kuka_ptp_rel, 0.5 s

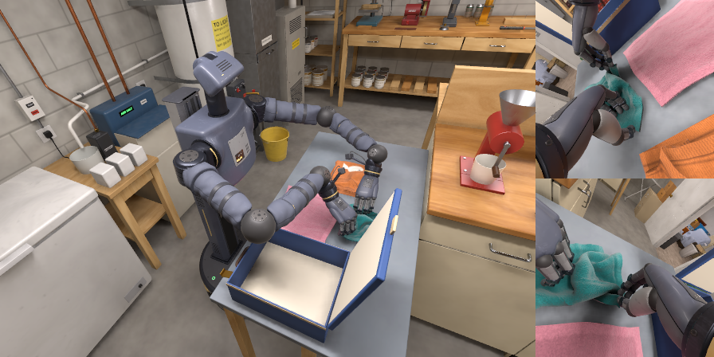R joints 84 24 -95 102 45 -92 102, 566 -70 50, 3 -1 -100, 93 -36 4, 0, tips 16 41 123, 21 55 125, 4 56 125, -12 51 122, -28 54 109. L joints 76 30 -83 69 113 -64 -64, 589 88 16, 0 -3 -100, 5 100 -3, 32, tips 15 -25 124, 21 -72 125, 4 -73 125, -13 -70 122, -28 -72 110. Torso joints 610. Base. Camera 659 -750 854, -38 66 -64, 90 43 -9

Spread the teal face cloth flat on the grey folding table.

R: GRIP(0.3)
L: PTP_REL {A1 -0.14, A2 -0.14, A3 0.18, A4 -0.01, A5 -0.01, A6 0.28, A7 -0.01}
L: GRIP(16.0)
L: SET_thumb({thumb_x 0.1, thumb_y -4.9, thumb_z -0.2})
L: SET_index({index_x 0.0, index_y 5.2, index_z -0.2})
L: SET_middle({middle_x 0.0, middle_y 5.6, middle_z -0.5})
L: SET_ring({ring_x 0.0, ring_y 3.7, ring_z 0.0})
L: SET_little({little_x 0.3, little_y 4.8, little_z 0.0})
